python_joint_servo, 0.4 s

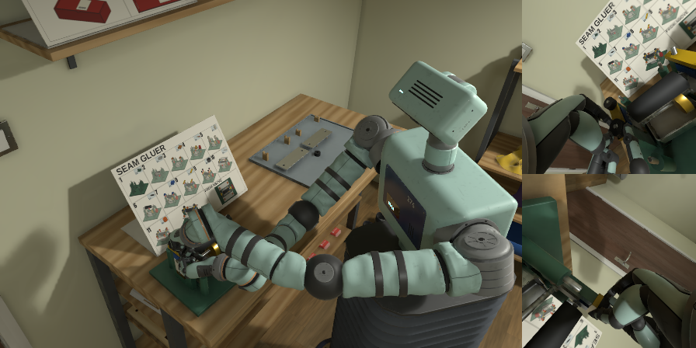R joints 55 -1 -32 68 -17 -104 25, 629 -105 150, 28 -93 -24, 96 29 -1, 10, tips 14 22 104, 13 52 104, 5 38 52. L joints 87 6 -48 41 80 -70 20, 635 -109 155, 1 0 -100, -70 71 -1, 0, tips 4 -35 100, 13 -52 104, 6 -38 52. Torso joints 255. Base. Camera 608 659 992, -18 -77 -61, -97 23 0
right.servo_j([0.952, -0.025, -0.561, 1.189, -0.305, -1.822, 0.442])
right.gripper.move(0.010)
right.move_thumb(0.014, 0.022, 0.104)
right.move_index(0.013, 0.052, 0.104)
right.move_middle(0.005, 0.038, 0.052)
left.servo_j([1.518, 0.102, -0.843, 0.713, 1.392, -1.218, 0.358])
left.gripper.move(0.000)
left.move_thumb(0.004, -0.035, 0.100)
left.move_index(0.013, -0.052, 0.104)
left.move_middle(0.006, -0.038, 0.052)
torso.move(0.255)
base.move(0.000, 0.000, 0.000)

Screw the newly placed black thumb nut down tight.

right.servo_j([0.950, -0.025, -0.556, 1.181, -0.316, -1.830, 0.456])
right.gripper.move(0.012)
right.move_thumb(0.014, 0.021, 0.104)
right.move_index(0.013, 0.054, 0.105)
left.servo_j([1.515, 0.104, -0.844, 0.729, 1.395, -1.227, 0.365])
left.gripper.move(0.011)
left.move_thumb(0.016, -0.023, 0.104)
left.move_index(0.013, -0.057, 0.105)
